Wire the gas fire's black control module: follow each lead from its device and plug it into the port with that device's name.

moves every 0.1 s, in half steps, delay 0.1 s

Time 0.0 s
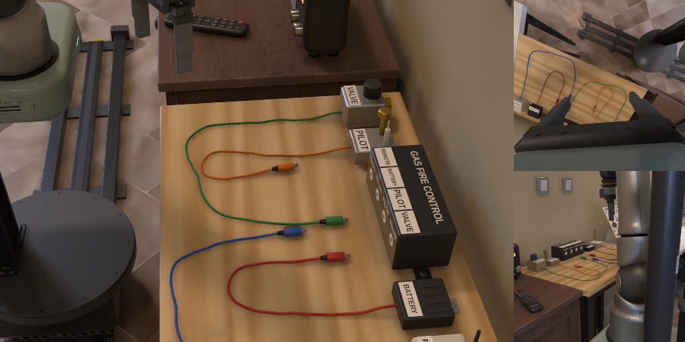C543 R471644463498599489444508583110e408577532

hold
B500495500
B500482500
B500466500
B500455500
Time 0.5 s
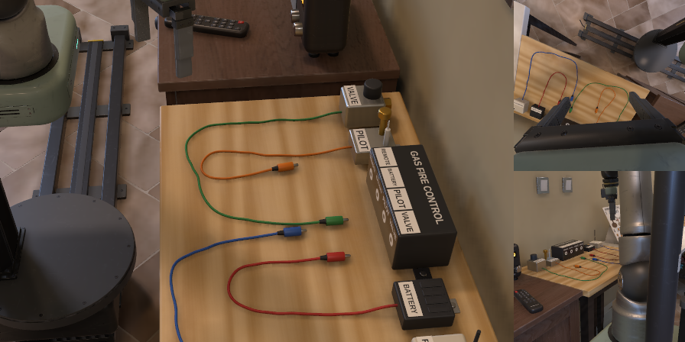C543 R472644456498599489444508583110e408577525

B500451500
B501455500
B501467500
B499484500
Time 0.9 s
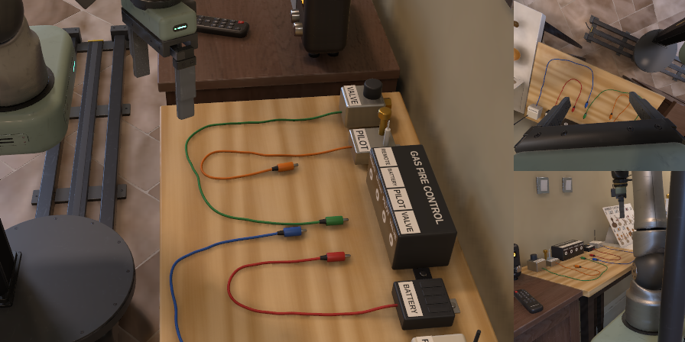C543 R474645436498599490444507583110e410577506

hold
hold
hold
hold
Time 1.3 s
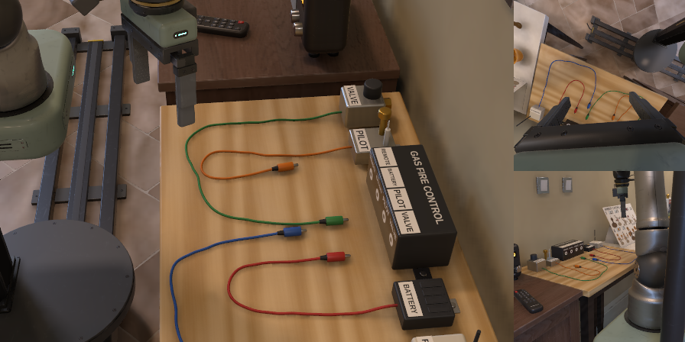C543 R474644436498599489444508583110e410577505

hold
R510510498501522494460
R519520495502546487460
R529530493505566483460
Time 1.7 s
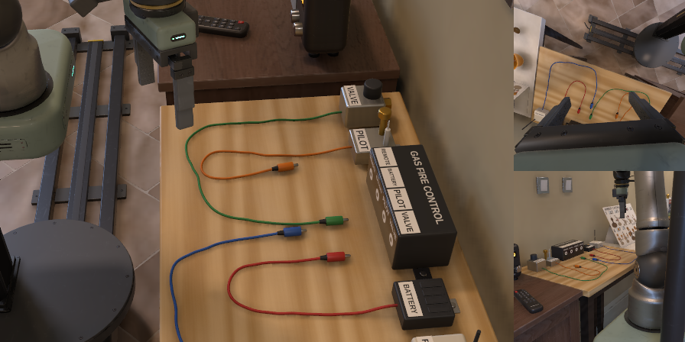C543 R477647436502600491466509593068e411578505

R535534492507580481460
R541538491508588478460
R543540490512594478487
R541540491517596479500
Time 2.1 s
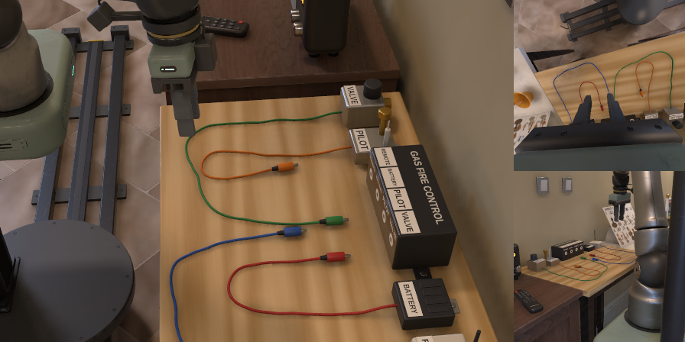C543 R484655434511599493525504597026e416580502

R541540489519594478500
R543540490520594478500
R541540491525594479500
R541540491527592483500
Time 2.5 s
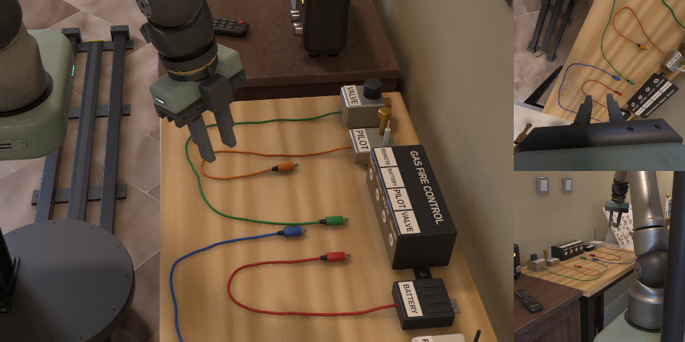C543 R494664431523597497582482554026e422583499

R541538489529592483500
R543538488531592482500
R541540491536590483500
R541540491538588485500
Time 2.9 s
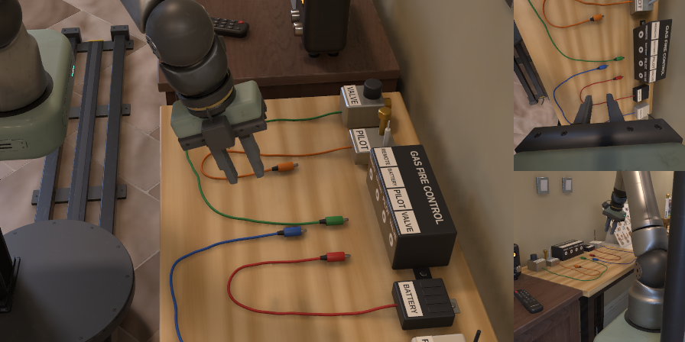C543 R503673429535594500593466483026e429588496

R541538489540588485500
R543538490544588486500
R541538491547586488500
R539538491545580488500
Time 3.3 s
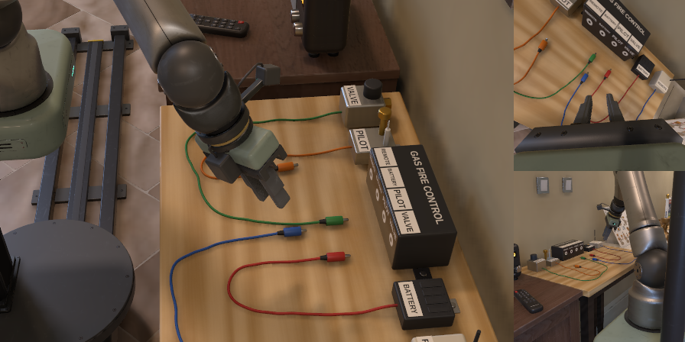C543 R513682426547588504549478415026e436594492

R535534492543572490500
R529528493535556494500
R525524493526540495500
R527526493513522496500
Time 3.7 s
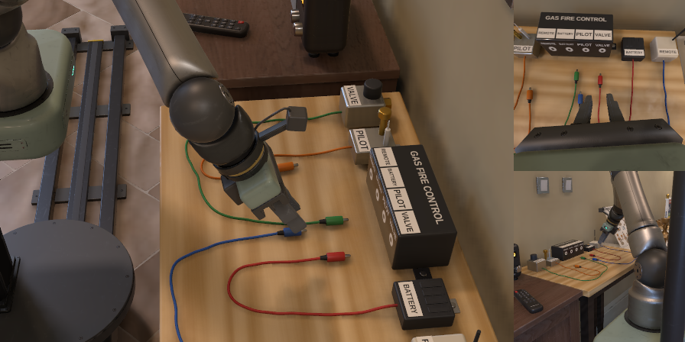C543 R519688425552585506514498401026e441599489

R529532491
R525526493
R515516495
R508508499500500500500
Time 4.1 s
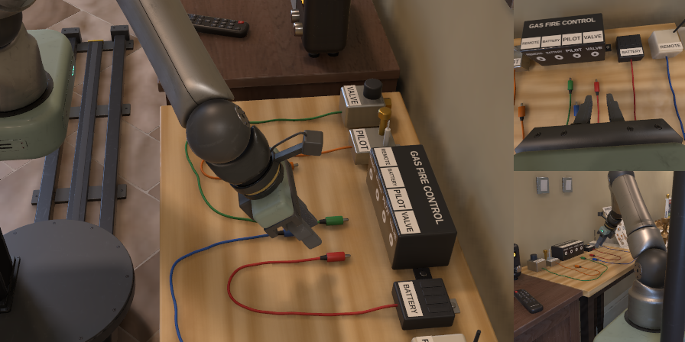C543 R524693423553584506511500401026e445604486

hold
R500500500
hold
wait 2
R509514505
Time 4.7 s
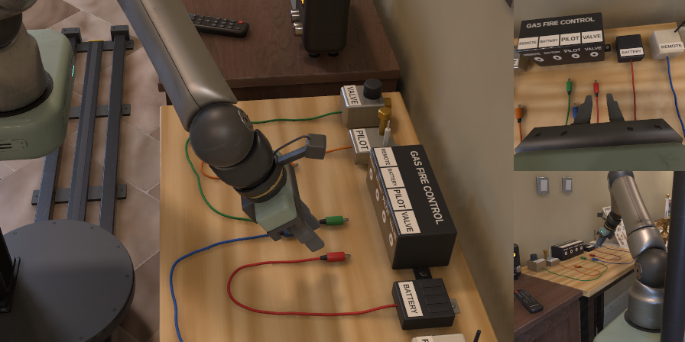C543 R524694423553584506510500401026e446604486

R518528507
R524540510
R524544512
R522542510
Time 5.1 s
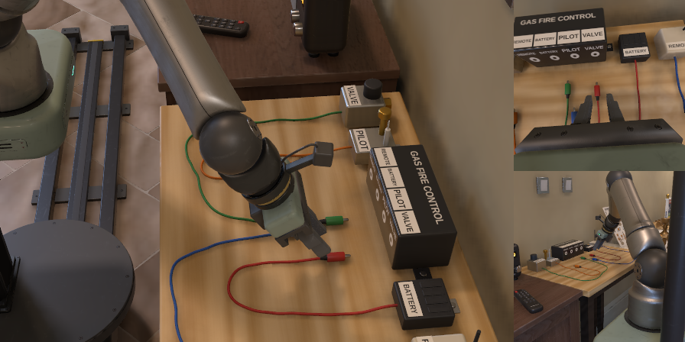C543 R528700425553584506510500401026e449609485

R519536505
R514526501
R509518503
R504508501
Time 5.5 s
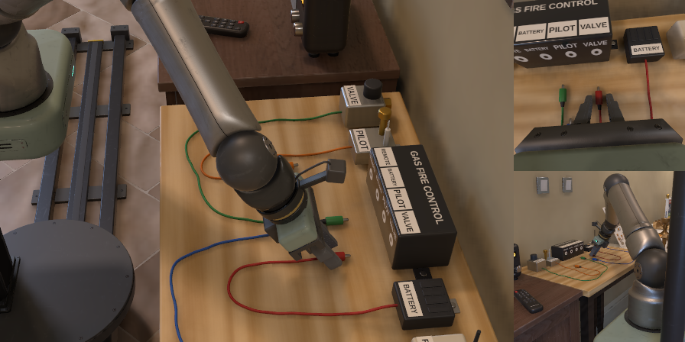C543 R532708426553584506511500401026e452613484

hold
hold
R500502500500500500474
hold
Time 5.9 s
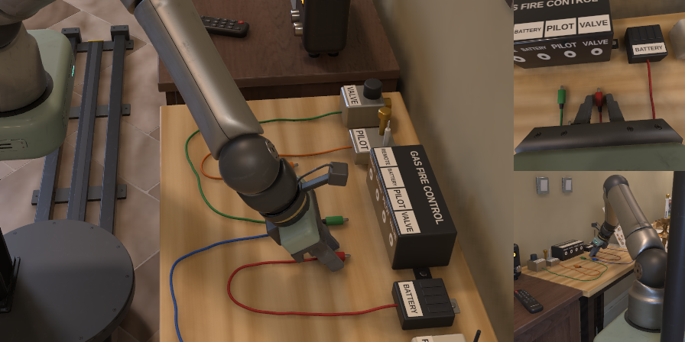C543 R533708426553584506511500401019e452613484

hold
hold
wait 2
R502488500
R507472503
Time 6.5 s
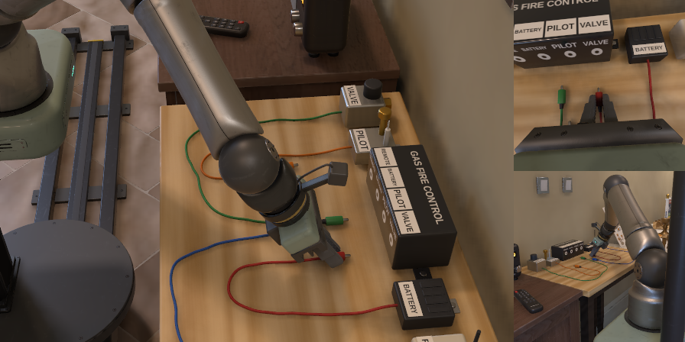C543 R533707426553584506510500401012e452612484

R511458514
R513456528
R509468553
R507484572
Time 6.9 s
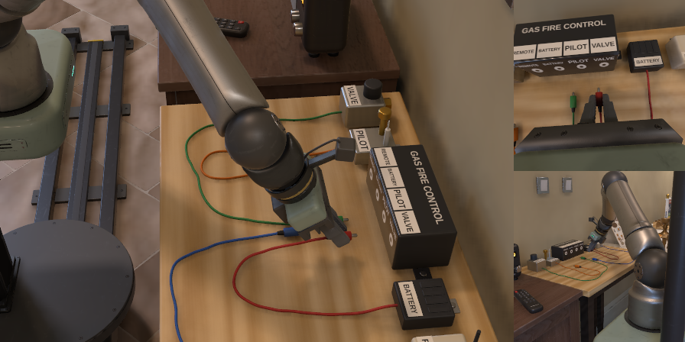C543 R535699433553584506510500401012e451607490

R507494574
R508498566
R515502550
R522506533
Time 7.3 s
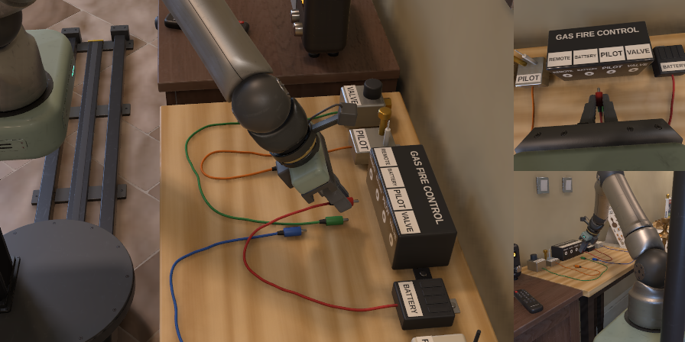C543 R537698447553584505510500401012e450602497

R523508516
R518506509
hold
R502500500
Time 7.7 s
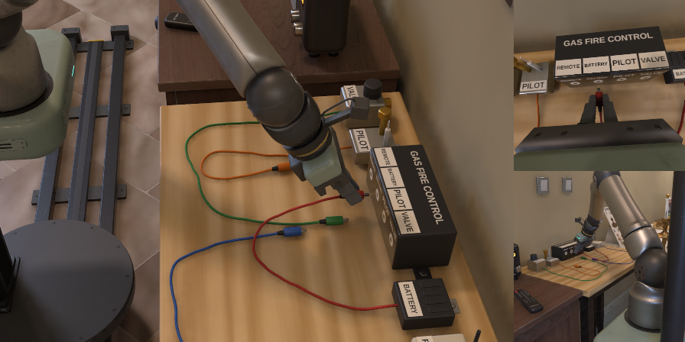C543 R541700450553584506511500401012e452604499

hold
hold
R506500501
R514500500
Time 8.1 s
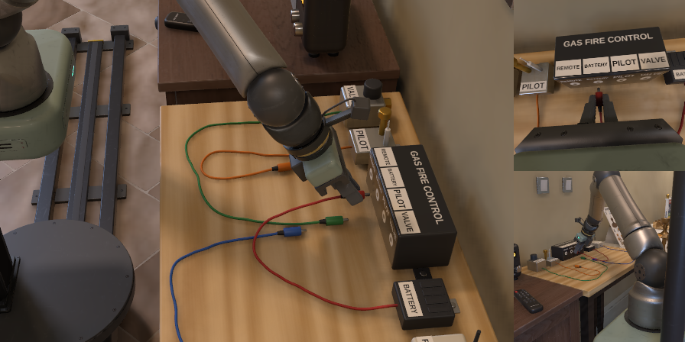C543 R542700449553584506510500401012e452604498

R518500501
R517500503
R517500503
R519500503
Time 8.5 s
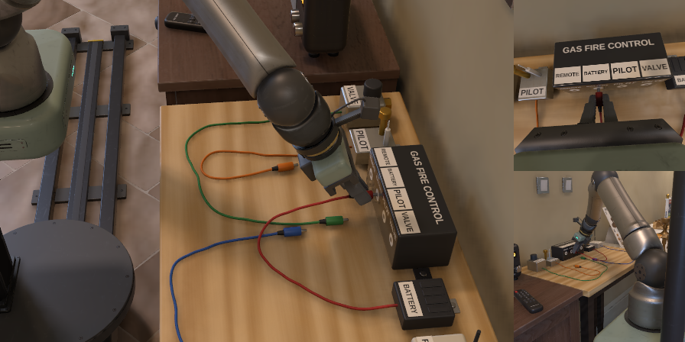C543 R545700450552585506511500401012e455606499

R523500502
R523498502
R525498502
R520498500
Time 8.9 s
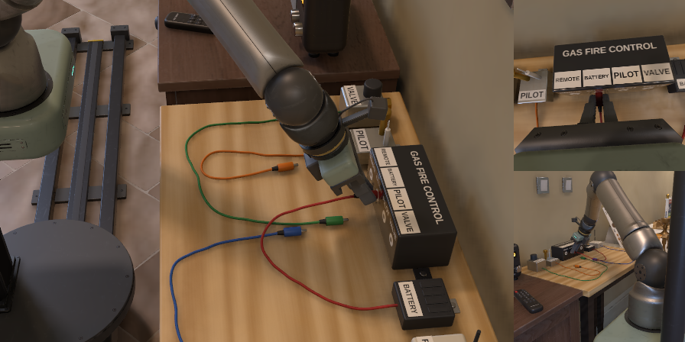C543 R546700450552585506511501401012e456608499

R514498500
R508500501
R502500500
R498500498
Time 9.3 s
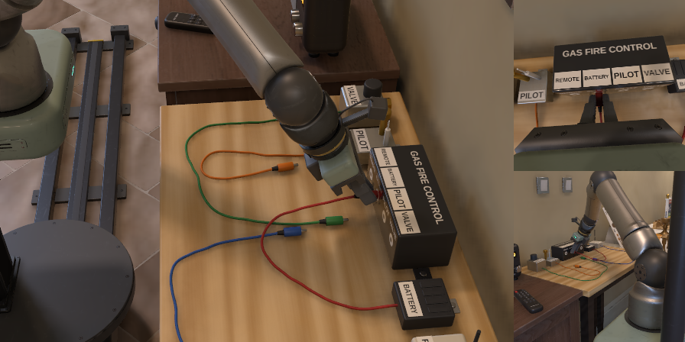C543 R546700450553585506511500401012e455607499

R496500499
hold
hold
R498500498500500500514
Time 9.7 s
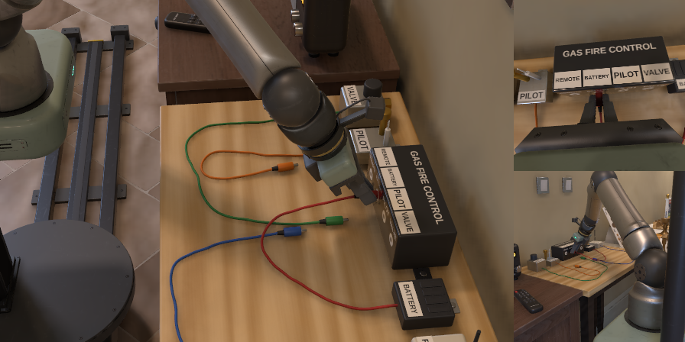C543 R546700450554584506511500401012e455607499

hold
hold
hold
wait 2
R492486499
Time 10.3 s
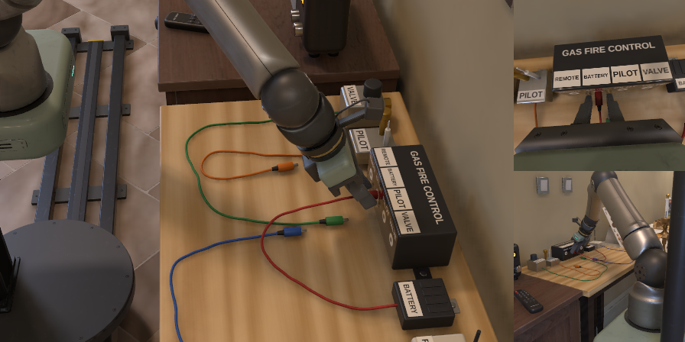C543 R546700450554584506511500401026e455607498

R481472497
R464464494
R449466489500500502500
R438482481
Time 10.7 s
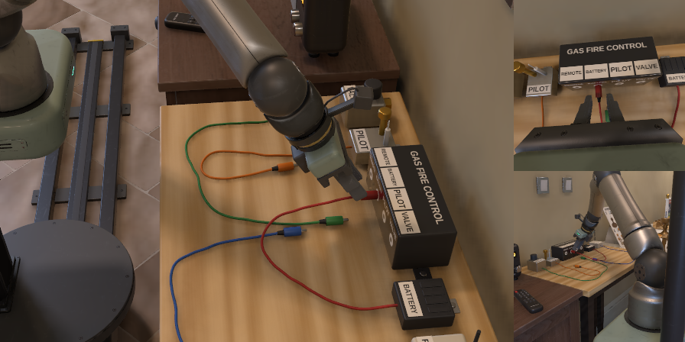C543 R539693448553584505511500401026e449600500

R435502477501500504500
R442512480
R452510484
R465508488
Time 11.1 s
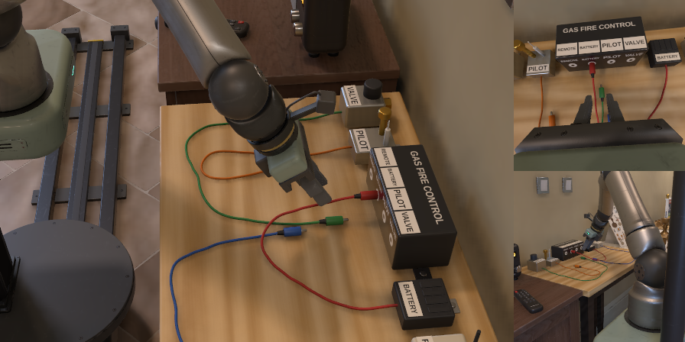C543 R525694444552585506510500401026e443596497

R478504492
R489502496
hold
hold
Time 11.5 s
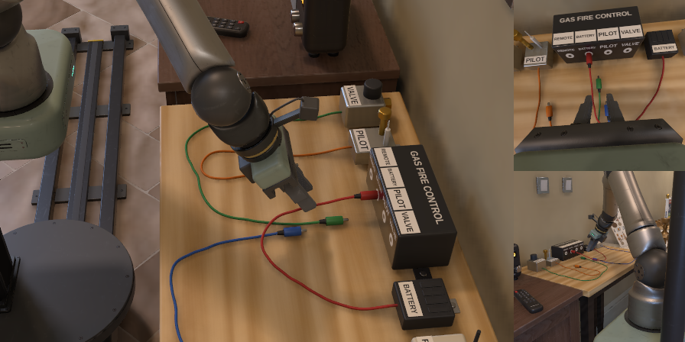C543 R523695443552585506510500401026e442595497

hold
hold
R518504497500500500497
R536508496
R548516494500502500500
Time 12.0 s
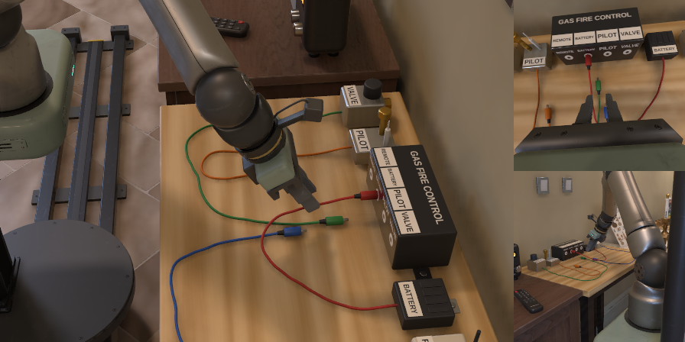C543 R527696442552585506511500401023e445598496

R550522493
R534536496498502500500
R513544504
R500536512500502498500
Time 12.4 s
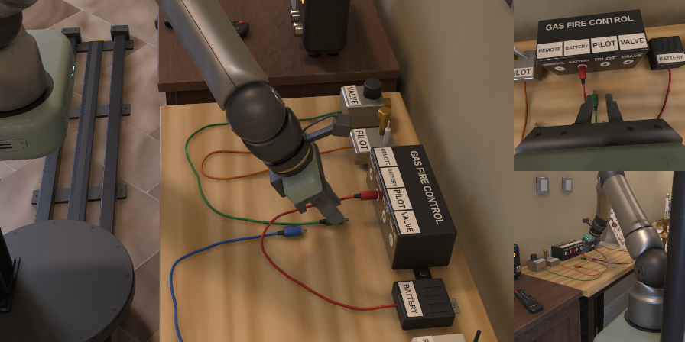C543 R534704442552585505509500400023e451604494

R497526515
R498520511
R501518506
hold
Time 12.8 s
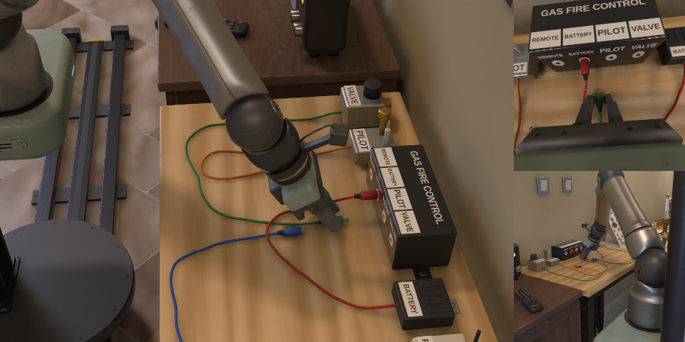C543 R534708444552585504508500400023e451605494

R498504500
R500502500500500500477
hold
hold
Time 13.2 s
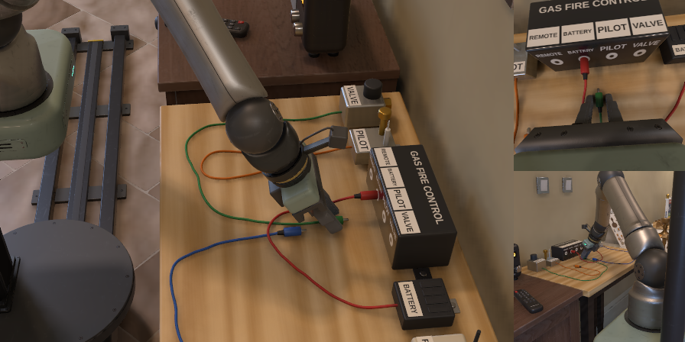C543 R534708444553585504508500400012e451605494

hold
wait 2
R500486498
R500470498
R502450498500498500500
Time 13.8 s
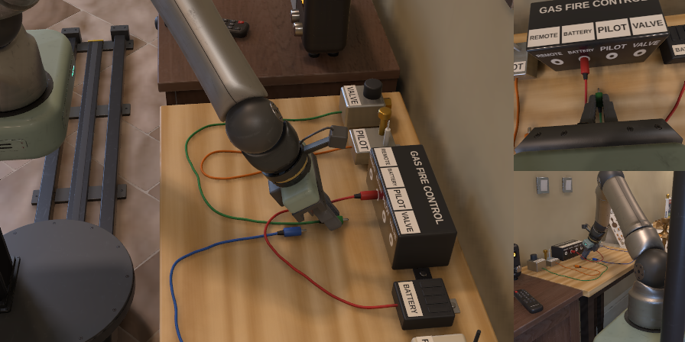C543 R533705444552585504508500400012e450604495

R505442491
R512452467500498500500
R522472443
R527492432500498500500
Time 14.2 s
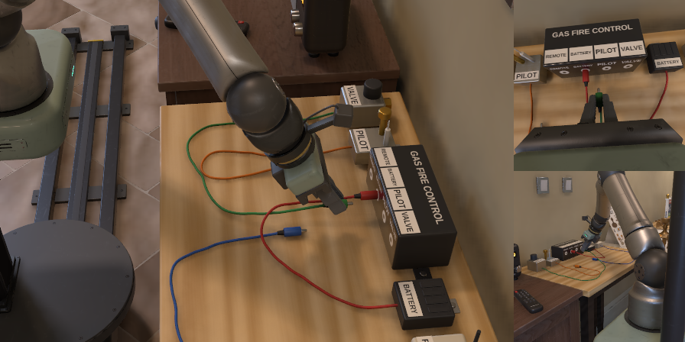C543 R536695439552585505510500401012e451605493

R528502438
R529512456
R526520475
R520520488
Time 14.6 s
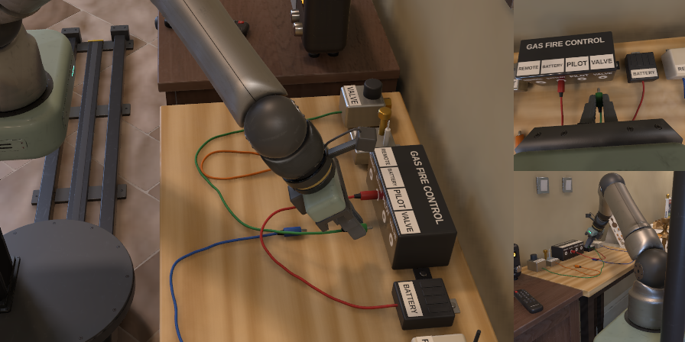C543 R541697427552585506511500401012e455614486

R515516495
hold
R502502502
hold
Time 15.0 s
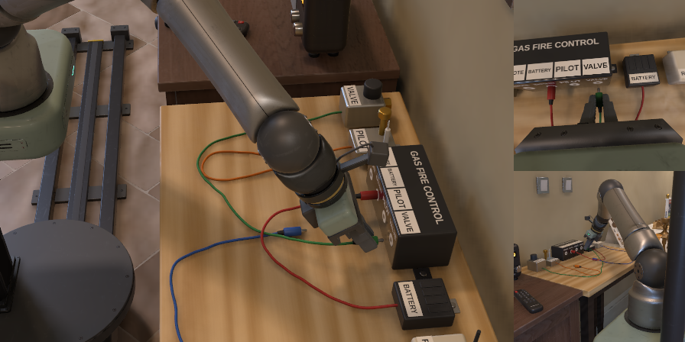C543 R544700426552585505511500401012e457617486

hold
R506498501
R514498501
R517502503
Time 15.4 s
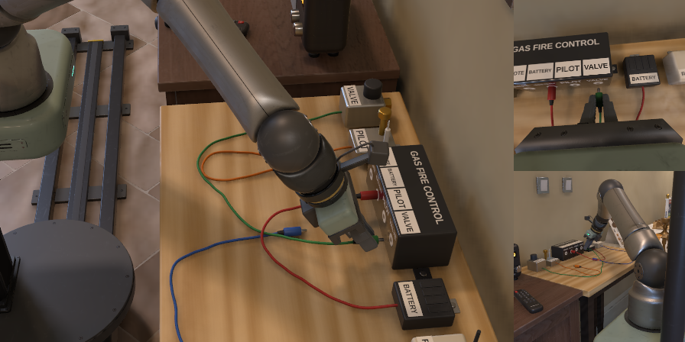C543 R545699427552585505511500401012e457618486

R517502503
R517500503
R519498503
R519498503
